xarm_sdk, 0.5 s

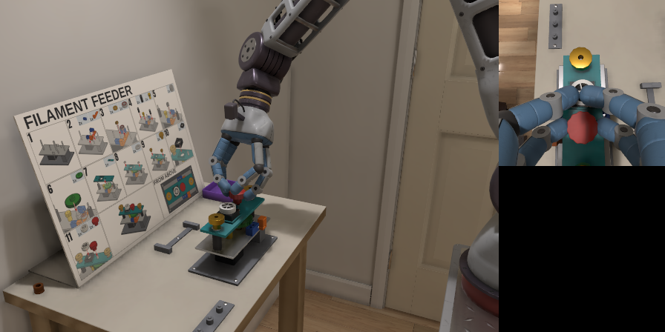R 761 74 136, 0 53 -85, 100 0 0, 0, tips 18 -10 143, 18 6 142, -18 20 146, -18 -20 147. Base. Camera 396 762 495, 41 -83 -37, -90 -44 -1
arm.set_servo_cartesian([761.3, 73.9, 135.8, -179.7, -32.1, 89.7])
arm.set_gripper_position(0)
arm.move_thumb(18.2, -9.5, 142.9)
arm.move_index(18.4, 6.1, 141.7)
arm.move_middle(-18.4, 20.3, 146.4)
arm.move_ring(-18.4, -20.0, 146.6)
base.move(0.0, 0.0, 0.0)

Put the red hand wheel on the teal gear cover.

arm.set_servo_cartesian([761.4, 74.5, 123.3, -179.8, -32.1, 89.8])
arm.move_thumb(18.2, -9.3, 142.8)
arm.move_index(18.4, 6.3, 141.8)
arm.move_middle(-18.4, 4.3, 140.9)
arm.move_ring(-18.4, -4.6, 141.1)
base.move(0.1, 0.0, 0.0)
